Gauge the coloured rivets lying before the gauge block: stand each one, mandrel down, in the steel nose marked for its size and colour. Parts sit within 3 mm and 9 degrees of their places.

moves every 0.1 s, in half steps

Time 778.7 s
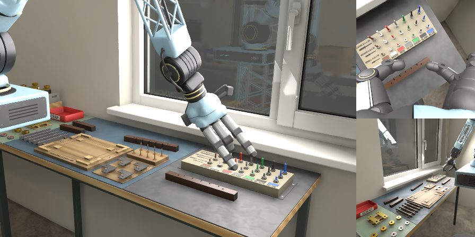C516 R536591500547587517535500406048t500463658i530624657m500535660r470625657e452433457

hold
hold
hold
hold
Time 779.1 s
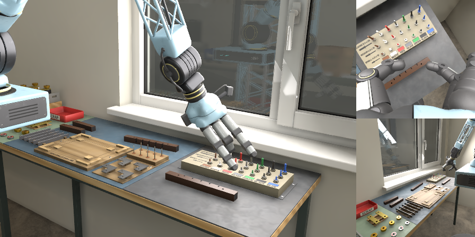C516 R536592500547587517535500406048t500463658i530624657m500535660r470625657e452433457

hold
hold
hold
hold
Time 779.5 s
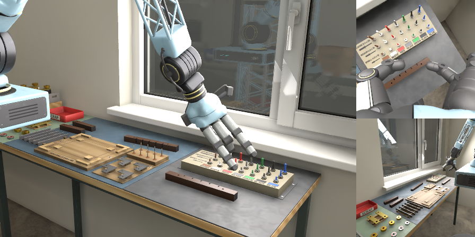C516 R536592500547587517535500406048t500463658i530624657m500535660r470625657e452433457

done
